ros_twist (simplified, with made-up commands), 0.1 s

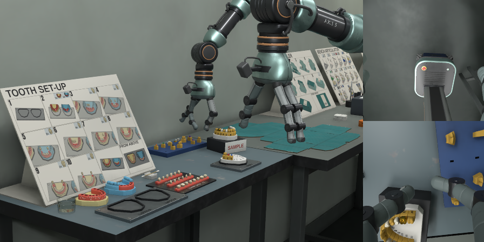R 218 -553 906, 8 10 -99, 20 -98 -8, 62, tips 0 -19 146, 12 17 145, -12 102 129. L 572 144 1061, 0 0 -100, 0 -100 0, 126, tips 0 75 145, 12 -74 147, -12 -74 147. Base. Camera 1363 995 1293, -56 -81 -19, -83 56 2

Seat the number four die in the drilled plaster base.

right_twist: {linear: {x: -0.099, y: -0.141, z: -0.058}, angular: {x: 0.08, y: -0.07, z: -1.31}}
right_gripper: {position: 0.062}
right_thumb: {thumb_x: 0.000, thumb_y: 0.000, thumb_z: 0.000}
right_index: {index_x: 0.000, index_y: 0.000, index_z: 0.000}
right_middle: {middle_x: 0.000, middle_y: 0.000, middle_z: 0.000}
left_twist: {linear: {x: 0.000, y: 0.000, z: 0.000}, angular: {x: 0.00, y: 0.00, z: 0.00}}
left_gripper: {position: 0.126}
left_thumb: {thumb_x: 0.000, thumb_y: 0.000, thumb_z: 0.000}
left_index: {index_x: 0.000, index_y: 0.000, index_z: 0.000}
left_middle: {middle_x: 0.000, middle_y: 0.000, middle_z: 0.000}
cmd_vel: {linear: {x: 0.000, y: 0.000}, angular: {z: 0.00}}
